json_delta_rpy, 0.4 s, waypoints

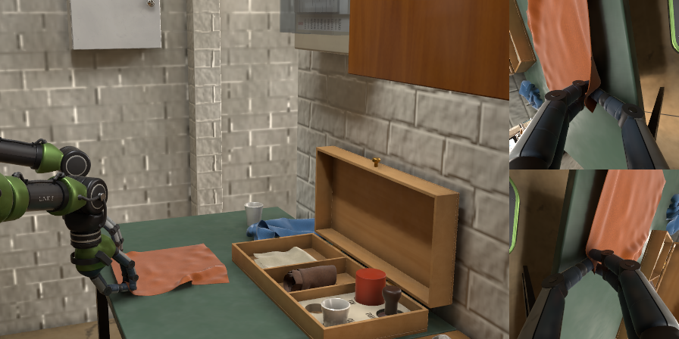R 315 -23 27, 59 28 -76, 69 32 65, 0, tips 0 -5 144, 12 1 147, -12 2 147. L 326 208 27, 59 -27 -76, -69 32 -65, 0, tips 0 2 145, 12 -3 146, -12 -5 148. Base. Camera 101 -1365 586, 34 91 -23, 94 -35 0

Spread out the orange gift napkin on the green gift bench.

{"right": {"position": {"x": -5.6, "y": -1.0, "z": -3.3}, "rotation": {"roll": -0.3, "pitch": 0.7, "yaw": 0.5}, "thumb": {"thumb_x": 0.0, "thumb_y": 21.2, "thumb_z": -12.3}, "index": {"index_x": 0.0, "index_y": -17.5, "index_z": -9.9}, "middle": {"middle_x": 0.0, "middle_y": -18.6, "middle_z": -10.7}}, "left": {"position": {"x": -4.7, "y": 0.6, "z": -2.9}, "rotation": {"roll": 0.2, "pitch": 0.5, "yaw": 0.0}, "thumb": {"thumb_x": 0.0, "thumb_y": -20.5, "thumb_z": -13.1}, "index": {"index_x": 0.0, "index_y": 16.1, "index_z": -8.7}, "middle": {"middle_x": 0.0, "middle_y": 22.3, "middle_z": -12.1}}, "base": {"forward": 0.1, "left": -0.1, "turn_left": 0.0}}
